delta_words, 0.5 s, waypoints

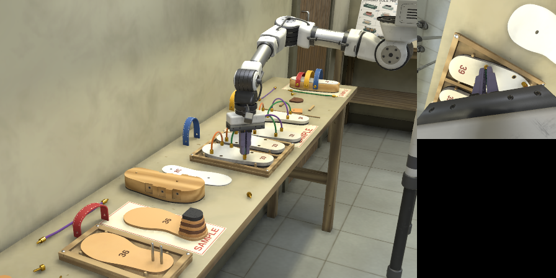R 114 597 1405, 0 100 -3, -97 0 -26, 4. Base. Camera 659, 0 37 93, 100 0 0

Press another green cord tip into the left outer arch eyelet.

R down 14 away 1 tipaway 1 close 4 B500500500
